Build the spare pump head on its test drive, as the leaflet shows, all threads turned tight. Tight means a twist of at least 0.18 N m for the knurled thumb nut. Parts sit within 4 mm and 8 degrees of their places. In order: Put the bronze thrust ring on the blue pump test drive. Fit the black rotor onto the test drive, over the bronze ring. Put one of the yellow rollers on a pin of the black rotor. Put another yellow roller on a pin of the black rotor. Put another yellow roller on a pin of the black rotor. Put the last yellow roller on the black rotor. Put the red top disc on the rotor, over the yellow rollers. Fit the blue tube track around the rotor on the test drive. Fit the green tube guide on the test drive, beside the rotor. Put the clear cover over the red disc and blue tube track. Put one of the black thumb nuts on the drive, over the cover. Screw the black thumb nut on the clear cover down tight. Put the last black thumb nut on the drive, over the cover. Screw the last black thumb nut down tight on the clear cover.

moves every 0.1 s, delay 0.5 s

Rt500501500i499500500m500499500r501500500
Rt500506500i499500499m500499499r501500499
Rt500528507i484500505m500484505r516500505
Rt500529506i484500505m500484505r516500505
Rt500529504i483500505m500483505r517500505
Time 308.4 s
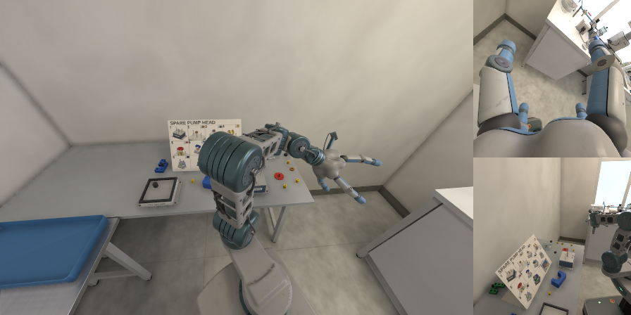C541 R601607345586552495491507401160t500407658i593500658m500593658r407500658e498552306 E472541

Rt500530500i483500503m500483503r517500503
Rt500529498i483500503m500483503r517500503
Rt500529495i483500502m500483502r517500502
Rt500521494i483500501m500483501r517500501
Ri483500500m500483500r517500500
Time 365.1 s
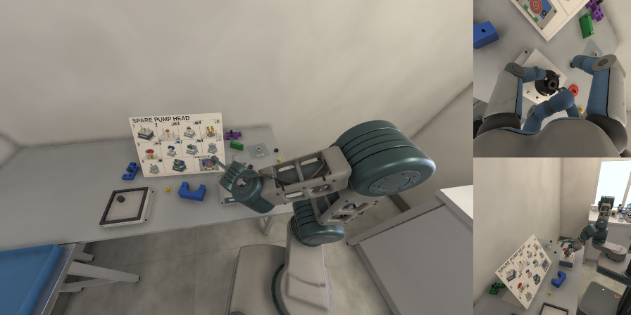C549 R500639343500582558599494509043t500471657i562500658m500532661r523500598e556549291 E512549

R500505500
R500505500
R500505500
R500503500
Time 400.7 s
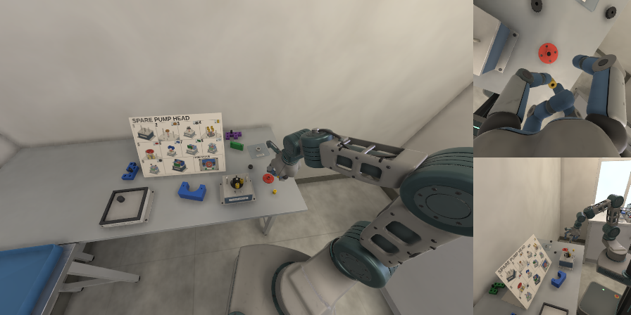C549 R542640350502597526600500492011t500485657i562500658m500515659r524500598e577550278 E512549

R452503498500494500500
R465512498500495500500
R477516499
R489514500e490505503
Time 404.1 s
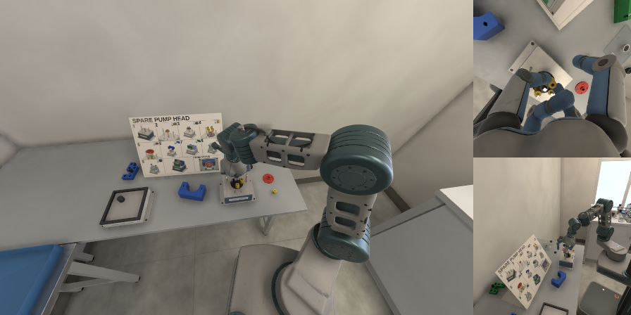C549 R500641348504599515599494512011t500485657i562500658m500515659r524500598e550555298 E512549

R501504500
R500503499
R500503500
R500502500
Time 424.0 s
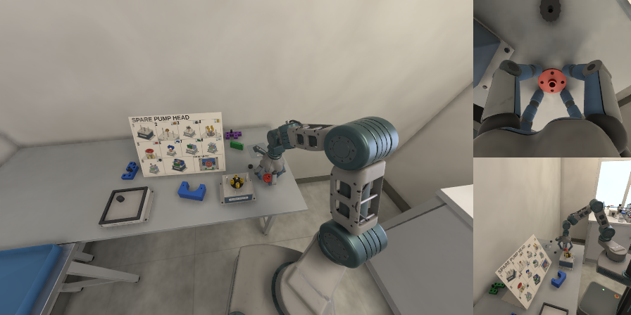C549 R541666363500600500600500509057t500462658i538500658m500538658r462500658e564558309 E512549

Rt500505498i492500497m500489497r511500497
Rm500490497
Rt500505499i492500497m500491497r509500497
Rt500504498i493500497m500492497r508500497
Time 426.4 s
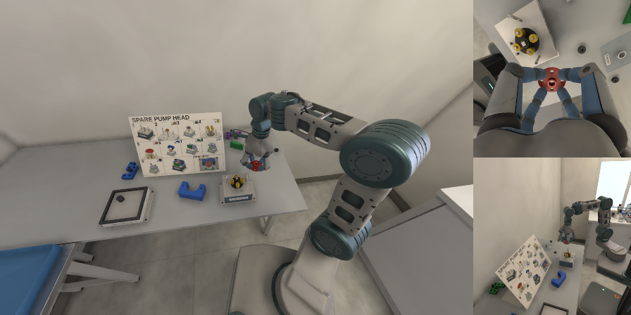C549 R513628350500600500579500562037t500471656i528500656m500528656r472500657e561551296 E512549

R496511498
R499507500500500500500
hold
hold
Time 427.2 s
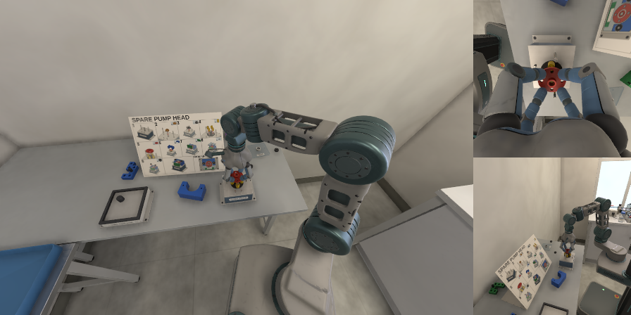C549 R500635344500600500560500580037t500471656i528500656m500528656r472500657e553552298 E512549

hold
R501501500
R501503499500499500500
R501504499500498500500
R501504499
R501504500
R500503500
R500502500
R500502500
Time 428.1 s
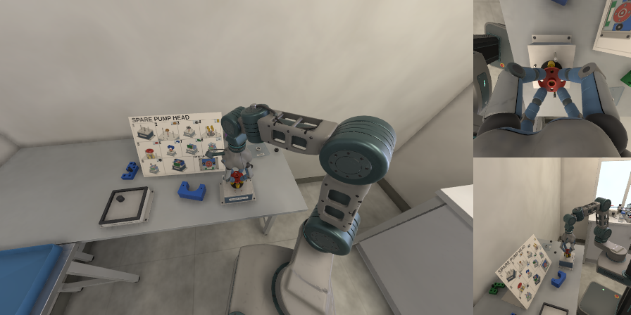C549 R500636344500600500559500581037t500471656i528500656m500528656r472500657e553552298 E512549

hold
R500502500
hold
R500501500
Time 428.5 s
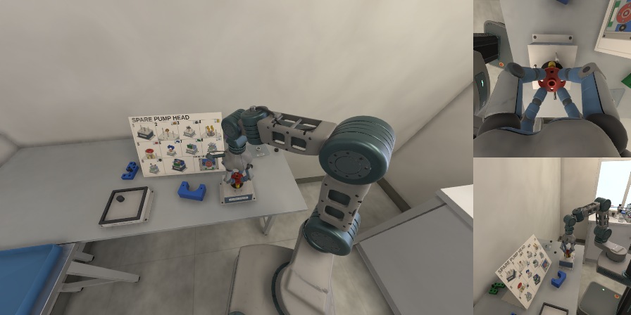C549 R501637343500600500559500581037t500471656i528500656m500528656r472500657e553552298 E512549

R500501500
R500502500
R500502500
R500502500
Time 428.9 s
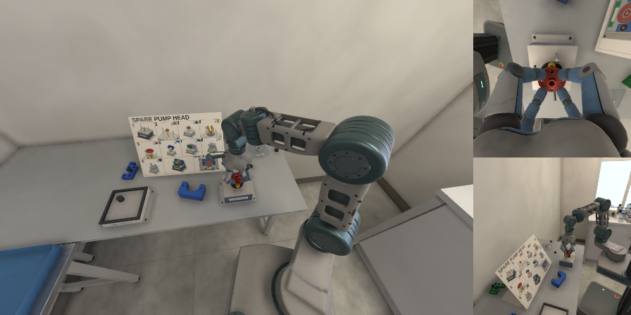C549 R501638343500600500559500581037t500471656i528500656m500528656r472500657e553552299 E512549

R500502500
R500502500
hold
hold
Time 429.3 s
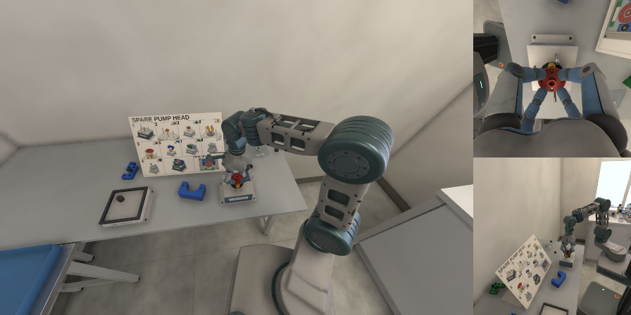C549 R501639343500600500559500581037t500471656i528500656m500528656r472500657e553552299 E512549

hold
Rt500511496i482500493m500482492r518500492
Rt500505498i491500496m500491496r509500496
Rt500498500i502500500m500502500r498500500
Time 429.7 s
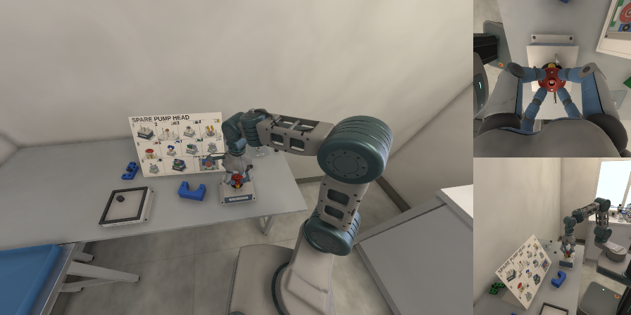C549 R501639344500600500559500581037t500471656i528500656m500528656r472500657e553552299 E512549

Rt500495501i506500501m500506501r494500501
Rt500494501m500507501r493500501
Rt500496501r495500501
Rm500503501
Rm500501500
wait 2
R501495500t500488500i512500500m500512500r488500500
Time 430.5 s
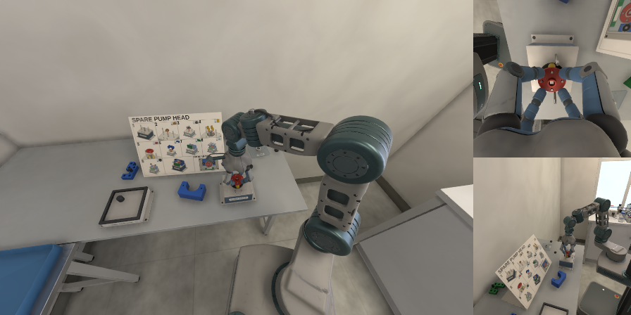C549 R501639343500600500559500581049t500466657i533500657m500534657r466500657e553552299 E512549

R500488499500500501500t500476500i524500500m500524500r476500500
R498478494501501503500t500471500i529500500m500529500r471500500
R494473486504503505500
R485482469511507512500
R474496455516511520500
R463509460517513524500i502500500e530498477
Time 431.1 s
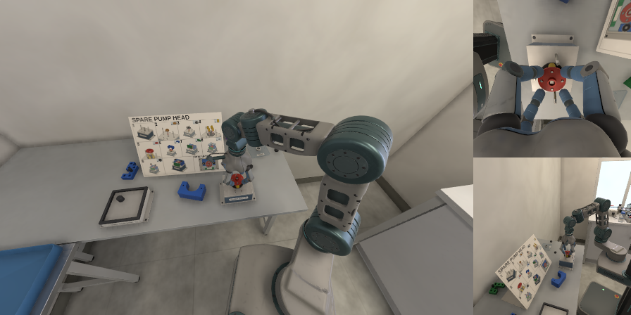C549 R501638343500600500559500581060t500460658i539500658m500539658r461500658e554552298 E512549

R453517475516513524500
R452520489513510522500
R455519497510507519500
R465516501507505514500
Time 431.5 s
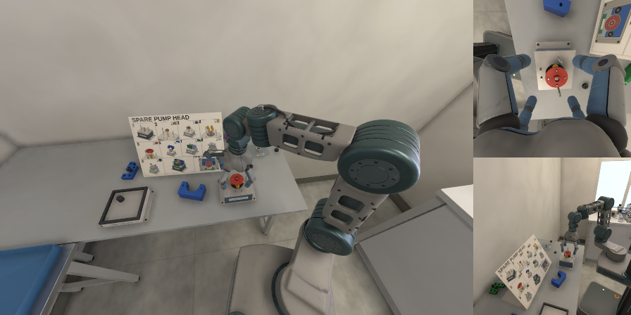C549 R493630332483597516567500575110t500435657i564500657m500564657r436500658e566549287 E512549

R472513502505504511500
R481510502504502508500
R489507501503501504500
R495503501
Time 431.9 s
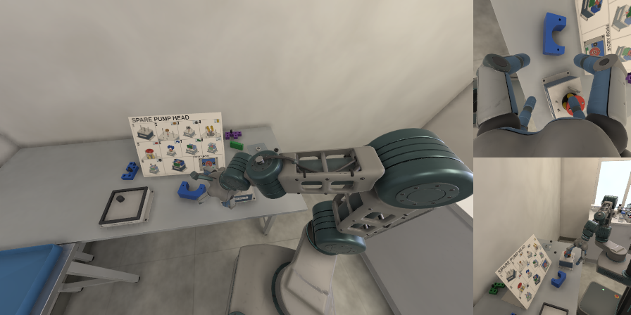C549 R476636326461584537576507565110t500435657i564500658m500564657r436500658e562549286 E512549

R498501501500500501500
hold
hold
hold
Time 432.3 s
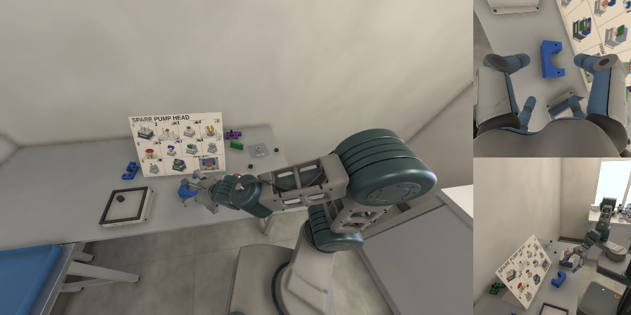C549 R465641327451575544578514561111t500435657i565500658m500564657r436500658e553551287 E512549

hold
hold
R497502502498500497500
R493504506495500494500
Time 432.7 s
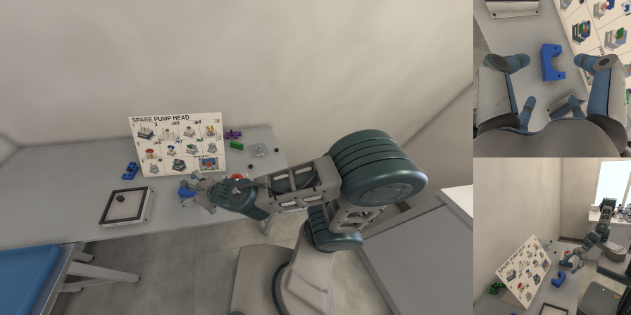C549 R464641327451574545578515561111t500435657i565500658m500564657r436500658e552551287 E512549

R487508511490500489500
R482511516485500484500
R476514521481500479500
R473517524478500476500
R474518524479500477500
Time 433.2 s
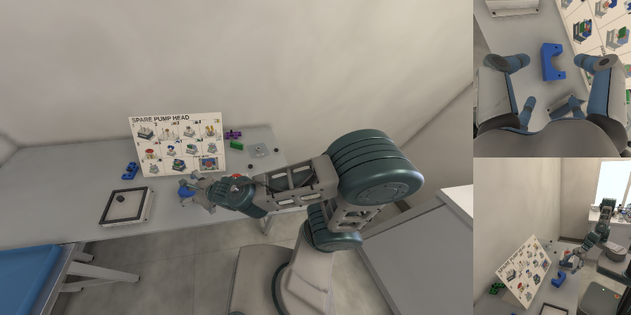C549 R463642328454578542578513561111t500435657i564500658m500565657r436500658e550551288 E512549

R479518521483501481500
R488519514489501488500
R495521507495500495500
R499517502498500499500
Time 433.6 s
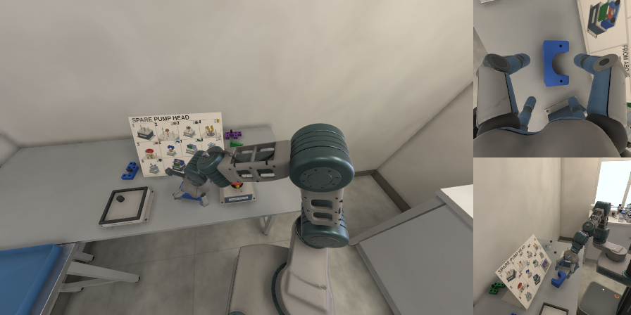C549 R454649336480596519581506558111t500435657i565500658m500565657r436500658e529557300 E512549

R500511500
hold
hold
hold
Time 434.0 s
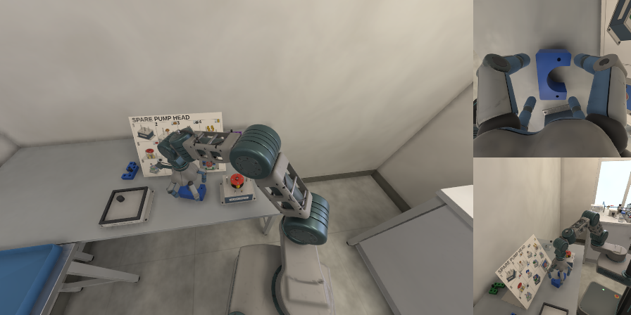C549 R448658341500600500582500558111t500435657i565500658m500565657r436500658e510567311 E512549

hold
Rt500505500i495500500m500495500r505500500
hold
Rt500505500m500495500
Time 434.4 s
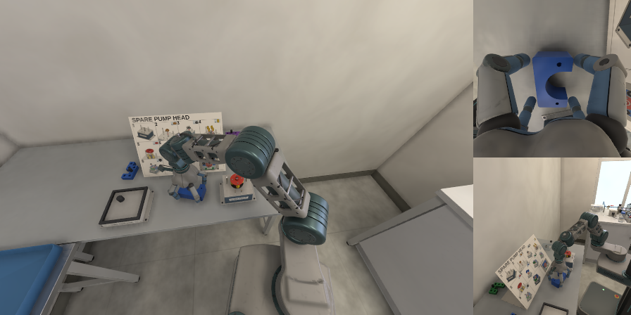C549 R448660341500600500582500557111t500435657i565500658m500565657r436500658e509568312 E512549

Rt500505500i495500500m500495500r505500500
Rt500505500i495500500m500495500r505500500
Rt500505500i495500500m500495500r505500500
R500500500t500505500i495500500m500495500r505500500
Ri494500500m500494500r506500500
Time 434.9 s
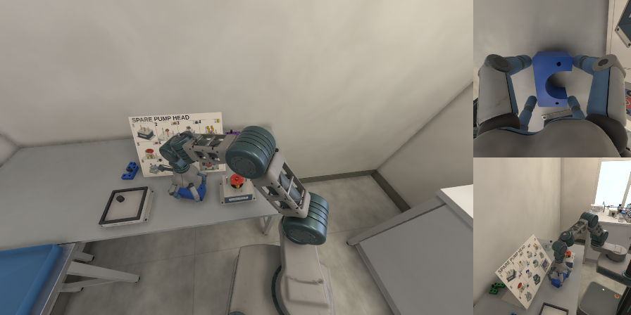C549 R448660341500600500582500557102t500440657i561500658m500560657r440500658e509568312 E512549

Rt500511498i482500497m500482497r518500497
Rt500519496i470500493m500470493r530500493
Rt500521496i466500492m500466492r533500492
Rt500520496
Ri468500492m500468492r531500492
hold
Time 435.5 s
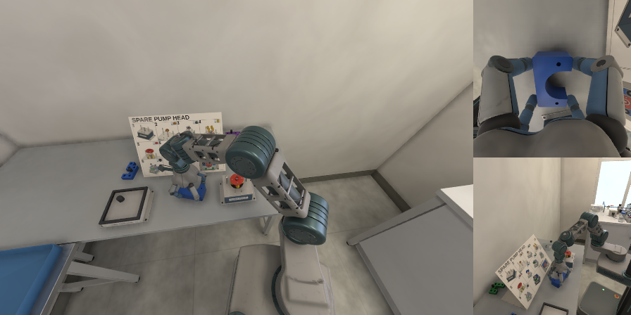C549 R448661341500600500582500557091t500445657i556500657m500556657r445500658e509568312 E512549

hold
R500494500
R501487500
R502476500500496500500
R505467501500490500500
R513467502500475500500
R522472503500460500500
R526475503500452500500
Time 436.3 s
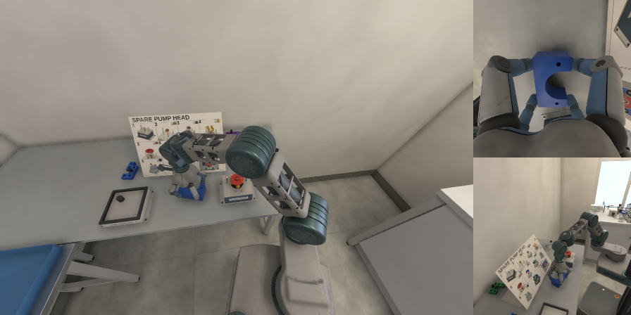C549 R448658341500600500582500557089t500446657i555500657m500555657r446500657e509567312 E512549

R526475503500450500500
R526475503500450499500
R526475504500450499500e524494495
R526475503500450500500e524496496
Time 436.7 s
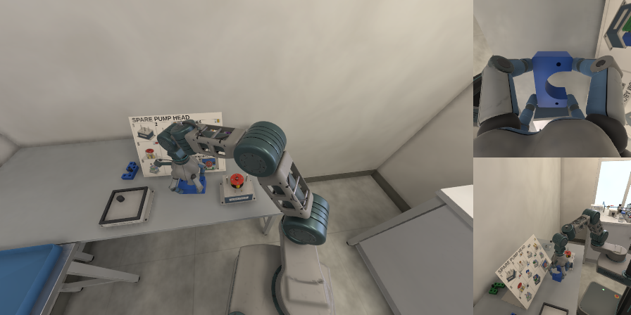C549 R455644342500600500549500587089t500446657i555500657m500555657r446500657e516562310 E512549

R526475503500450500500
R526476503500449499500
R526477504500449499500
R526479504500450500500
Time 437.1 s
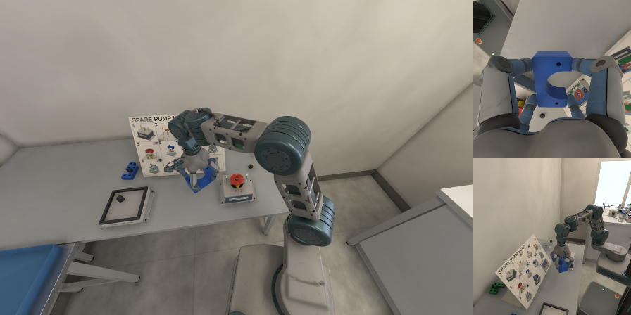C549 R465635344500600500485500599089t500446657i555500657m500555657r446500657e527558308 E512549

R527482503500450500500
R526486503500450499500
R525490503500450499500
R525495503500450500500
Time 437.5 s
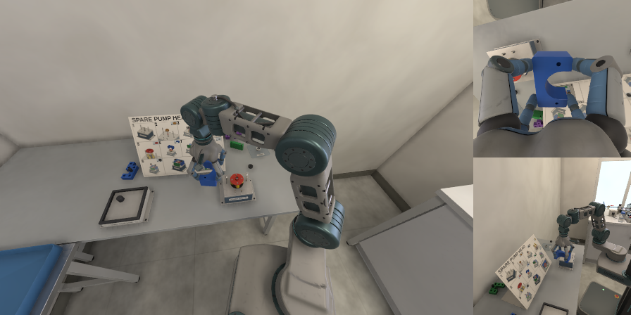C549 R478624345499600500415499553089t500446657i555500657m500555657r446500657e537555305 E512549

R525500503500452500500
R523502503501457499500
R519504502501463499500
R514508502500472500500
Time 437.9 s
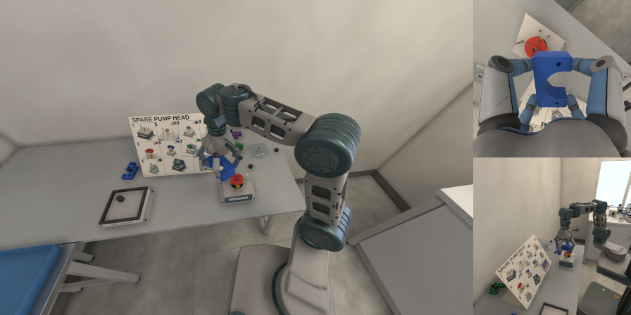C549 R487619346499600500400499491089t500446657i555500657m500555657r446500657e545553303 E512549

R509512502500482500500
R505512501500491499500
R501509499
R500504499
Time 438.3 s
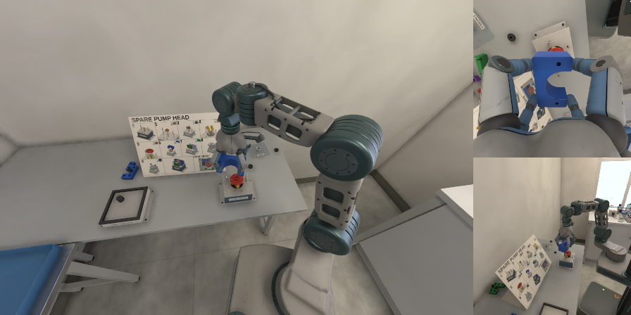C549 R497620348500600500427500432089t500446657i555500657m500555657r446500657e552553300 E512549

hold
hold
hold
hold
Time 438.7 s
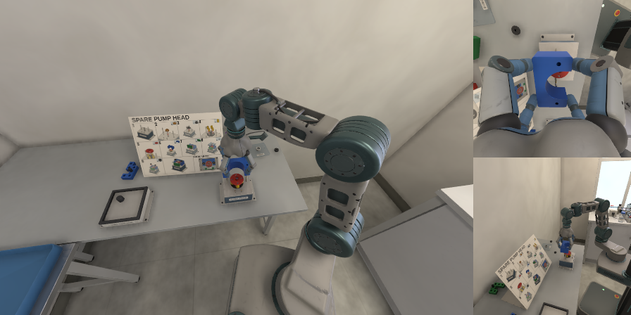C549 R500625348501600499440500420089t500446657i555500657m500555657r446500657e553553300 E512549

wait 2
R500500500500500501500
R501502500500499501500
R502503500500499501500
R502504500
R501503500
R501502500
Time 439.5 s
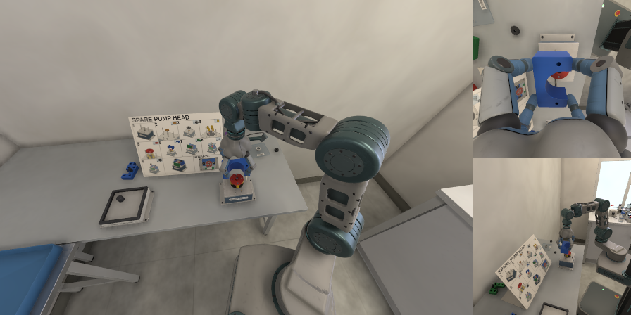C549 R500625348500600500439500421089t500446657i555500657m500555657r446500657e553553300 E512549

R500501500
R500501500
R500501500
hold
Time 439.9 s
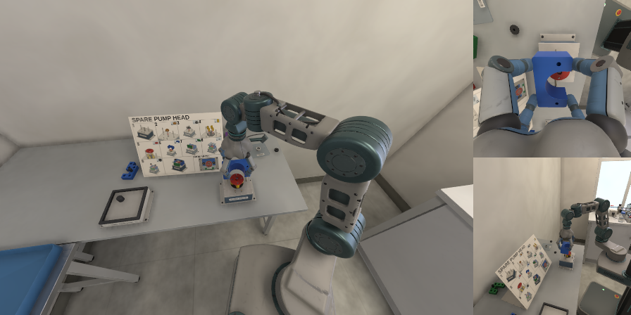C549 R500627348499600499440499420089t500446657i555500657m500555657r446500657e554553300 E512549

R500501500
R500501500
R500502500
R500503500
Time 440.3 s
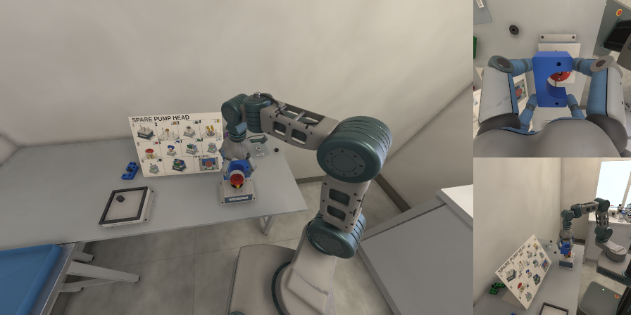C549 R500628348499600499440499420089t500446657i555500657m500555657r446500657e553553300 E512549

R500504500
R500504500
R500505499
R500505500
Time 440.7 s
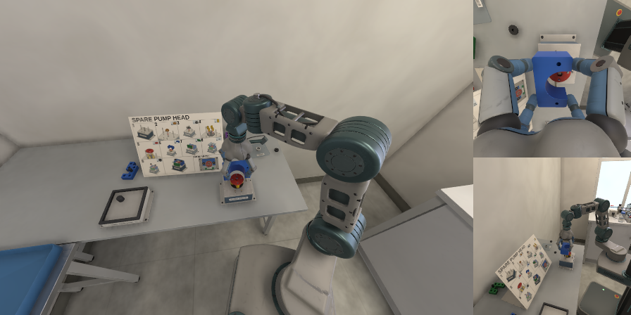C549 R500629348499600499440499420089t500446657i555500657m500555657r446500657e553553300 E512549

R501505500
R500499500
hold
hold
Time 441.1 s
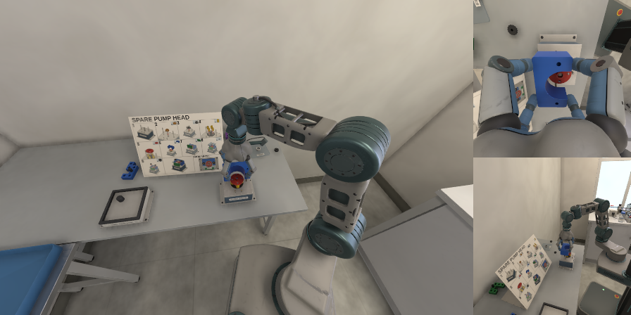C549 R500631348499600499440499420089t500446657i555500657m500555657r446500657e553553300 E512549

hold
hold
hold
hold
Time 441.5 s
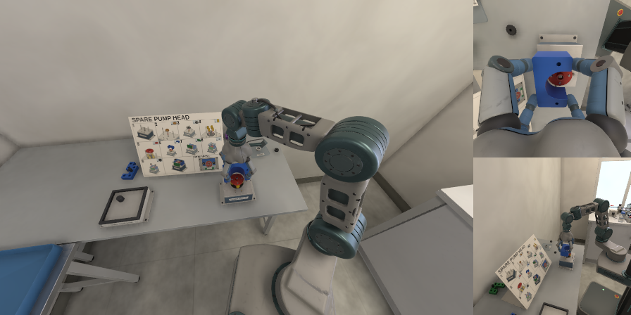C549 R500631348499600499440499420089t500446657i555500657m500555657r446500657e553553300 E512549

hold
R501500500
R501502500
R500504499m501468492
R500505499m501468492
R500505500i468501492m501468492r531501492
R500504500i468501492m501468492r531501492
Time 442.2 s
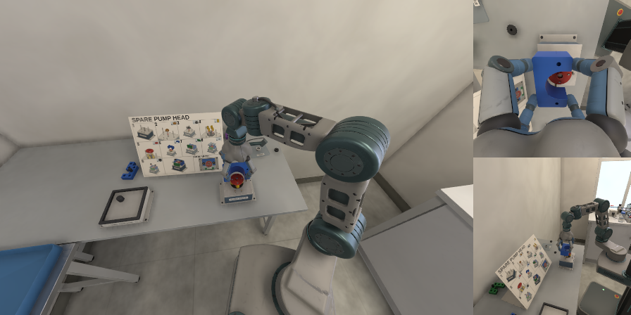C549 R500631348499600500440499420089t500446657i555500657m500555657r446500657e553553300 E512549

R500504500i468501492m501468492r531501492
R501504500i468501492m501468492r531501492
R501505500i468501492m501468492r531501492
R500505499i468501492m501468492r531501492
